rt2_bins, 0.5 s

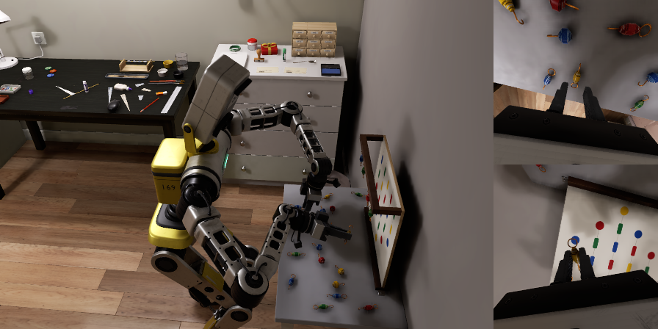R 514 -163 198, 95 0 -32, -14 90 -41, 14. L 394 97 58, -21 -2 -98, 7 -100 0, 30. Base. Camera 333 -1134 1205, -10 79 -61, 99 11 -3

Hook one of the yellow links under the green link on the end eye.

0 143 130 150 186 90 110 233 128 128 128 128 128 128 185 128 128 128
